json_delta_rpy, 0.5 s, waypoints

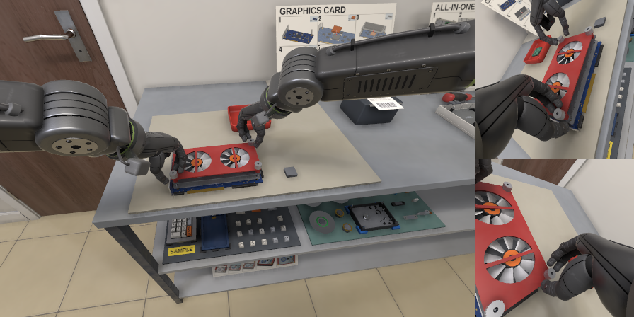R 508 -97 68, -2 -2 -100, 86 50 -2, 21, tips 13 22 104, 20 56 105, 6 56 105, -8 34 51, -18 33 47. L 427 84 67, -3 1 -100, -79 61 3, 23, tips 13 -22 105, 20 -57 105, 5 -57 105, -8 -34 55, -18 -33 48. Base. Camera 133 -11 386, 70 -10 -71, -14 -99 0

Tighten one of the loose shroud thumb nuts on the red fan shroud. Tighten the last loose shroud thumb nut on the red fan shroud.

{"right": {"position": {"x": 3.4, "y": -1.4, "z": -1.5}, "rotation": {"roll": 0.8, "pitch": -0.7, "yaw": 71.2}, "grip": 0.17, "thumb": {"thumb_x": -0.1, "thumb_y": 3.8, "thumb_z": 0.0}, "index": {"index_x": 0.0, "index_y": -5.2, "index_z": -0.1}, "middle": {"middle_x": 0.0, "middle_y": -3.8, "middle_z": 0.0}, "ring": {"ring_x": -0.4, "ring_y": -0.2, "ring_z": 3.9}, "little": {"little_x": -0.1, "little_y": 0.0, "little_z": 3.4}}, "left": {"position": {"x": 3.3, "y": -2.4, "z": 0.5}, "rotation": {"roll": -0.6, "pitch": -1.2, "yaw": 71.8}, "grip": 0.16, "thumb": {"thumb_x": 0.0, "thumb_y": -6.0, "thumb_z": 0.0}, "index": {"index_x": 0.0, "index_y": 4.0, "index_z": 0.0}, "middle": {"middle_x": 0.0, "middle_y": 5.0, "middle_z": 0.0}, "ring": {"ring_x": 0.0, "ring_y": 0.0, "ring_z": 0.2}, "little": {"little_x": 0.4, "little_y": 0.4, "little_z": 1.3}}, "base": {"forward": -0.1, "left": 0.0, "turn_left": 0.0}}
